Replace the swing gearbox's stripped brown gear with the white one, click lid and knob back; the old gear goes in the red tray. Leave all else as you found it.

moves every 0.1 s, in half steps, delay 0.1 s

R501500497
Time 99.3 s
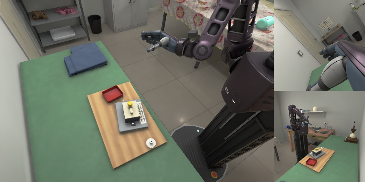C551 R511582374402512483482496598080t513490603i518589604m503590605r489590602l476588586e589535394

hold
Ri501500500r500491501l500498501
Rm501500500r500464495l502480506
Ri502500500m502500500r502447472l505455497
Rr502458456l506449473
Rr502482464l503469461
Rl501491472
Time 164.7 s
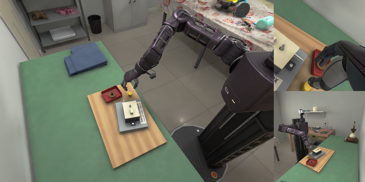C551 R495656382499600497402498480032t512517604i520562605m505562605r492534556l482532550e557592439

R501556523504500500500
R501540508
R500520500
R501506497
hold
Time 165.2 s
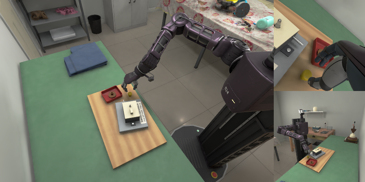C551 R495666387498600499402498480032t512517604i520562605m505562605r492534556l482532550e558598441

hold
R502510499
R500524500
R500536500
R502542499
R502536499
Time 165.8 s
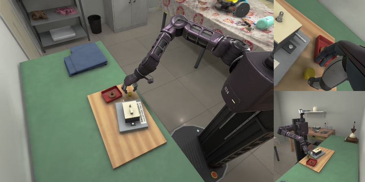C551 R495671387499600499402498480032t512517604i520562605m505562605r492534556l482532550e557600441

R502526499
R501514497
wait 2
R502498499
hold
Rt500505500i500495500m500496500
hold
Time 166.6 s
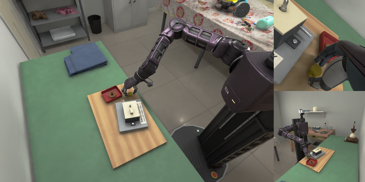C551 R495676387498600499402498480032t512517604i520562605m505562605r492534556l482532550e556603440

Ri500495500m500496500
Rt500504500i500495500m500496500
Ri500495500m500496500
Rt500504500i500495500m500495500
Rt500499500i500499500m500499500
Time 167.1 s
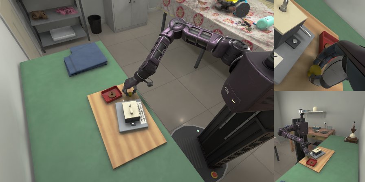C551 R495676387498600499402498480020t513523604i520554605m505556605r492534556l482532550e556603440

Rt501508498i499497499m500497499r500500499
Rt502517495i499494498m500494497r500500497l500500498
Rt502522493i498491497m499491496l501500498
R502492499t502520493r500500497
R502482499t502520493i498489496m499490496l501501498
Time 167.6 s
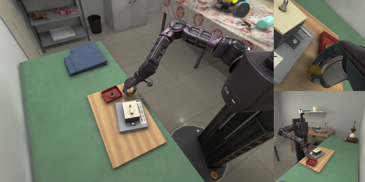C551 R495676387498600499402498480016t513525604i520553605m505555605r492534553l482532548e556603440

R501464497r500500498
R503450497r500500498l500500498
R503432490t501516495i499491498m501491497r500500498l500500498
R502414480t501513496i499493498m501493497r500500498e505452496
R504410457r500500498l500500498e497446482
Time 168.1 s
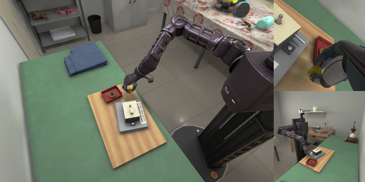C551 R495667386498600499402498480016t513525604i520552605m504554605r492534550l483533545e558599441

R507420432r499501498l500501499e486448465
R507440411l500501499
R505464396502498499500
R504486399
R504500414
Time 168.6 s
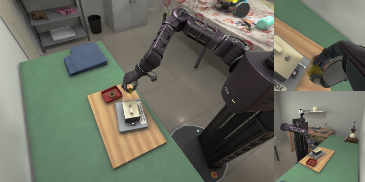C551 R496650370498600500402498479016t513524604i520552605m505554605r491534548l482534544e553588431

R505510439
R505520470
R504520488
hold
hold
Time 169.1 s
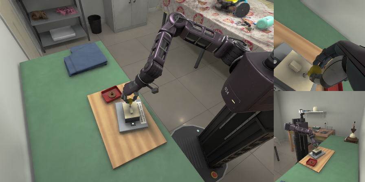C551 R496653357499600500402499479016t513524604i520552605m505554605r491534548l482534543e547589421

hold
R502502499498500501500
R499506498496500500500
R499510498
R499514498
R502516499
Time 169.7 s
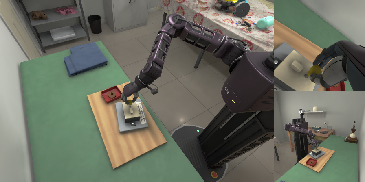C551 R496655357499600498402499479016t513524604i520552605m505554605r491534548l482534543e547591421

R502518499
R502520499
R501520497
R504522498t500515496r500501499l500501499
R502526499t501518494i499492497m500492497
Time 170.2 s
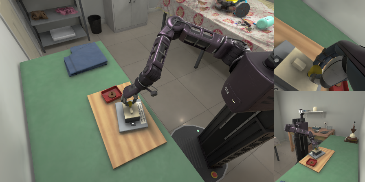C551 R496658357498600498402498479016t512524604i520552605m505554604r491534548l482534543e547593421

Rt501520493m500491497r500501499
Rt502521493i498492497r500501500
Ri498493498
Rm499489497
hold
R500512500
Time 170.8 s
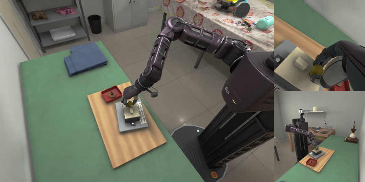C551 R496659357498600498402498479016t512524604i520551605m505555605r492536547l482535543e546594421

R500506500
R500500500
R500494500
R502492499
Rt502517495i499493498m500490496
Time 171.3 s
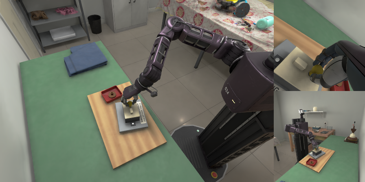C551 R496658357499600498402499479016t512525604i520552605m505556606r492536547l482535543e547593421

Rt501514496i499494498m500491496
R502496499
hold
Rt501511497i499496499m500493498
R502498499t500504499i500499499m500498499
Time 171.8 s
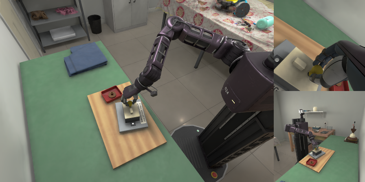C551 R496658357499600498402499479016t512524604i520551605m505555605r492536547l482535543e547593421

R502500499t500499500i500501500m500501500
R501502497t500497500i500503500m500503500
Rt500495500i500505500m500505500
R504486498t500484499i500518500m500516499r500500501l500499503
R504468498t500480499i500523500m500519499r500498505
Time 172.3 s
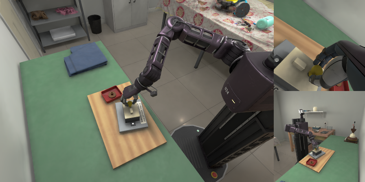C551 R495658357499600498402499479026t512519605i520556605m505560606r492536547l482535543e547593421

R504448500496500502500t500484500m500514500r500499504l501498505e513466510
R505438502493498505500l500500503e516466519
R510444509485496511500r500499503l500500502
R512460513478496515500l500500501
R514472518473494518500r500499503l500500501
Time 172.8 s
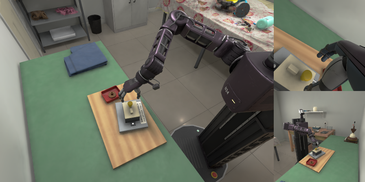C551 R496647358496600493403494478064t512501605i520577605m505577606r492534552l482534548e550587425

R515474520469492519500l500500501
R516474519467492520500
R516474519466492523500l501499501
R516476519466492523500l501499501
R515476520466492523500
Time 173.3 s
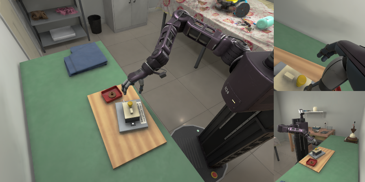C551 R499640362479591465408469477064t512501605i520578605m505577606r492533555l482533549e561597444

R514478518467494520500
R513480516471494518500
R511486511479496513500
R507492508487496510500e521530520
Re511518511
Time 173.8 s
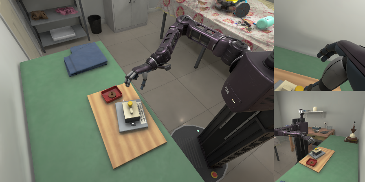C551 R502634366468576444415451482064t512501605i520578605m505577606r492533555l482533550e569606453

hold
R501498497
hold
hold
hold
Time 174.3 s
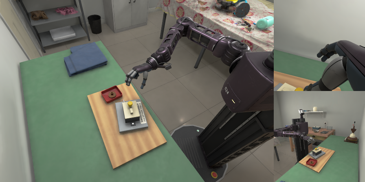C551 R502634366468575442416450482064t512501605i520578605m505577606r492533555l482533550e570607453

hold
R501500497
hold
hold
hold
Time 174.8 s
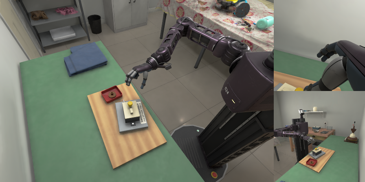C551 R502634366468575442416450482064t512501605i520578605m505577606r492533555l482533550e569607453

done
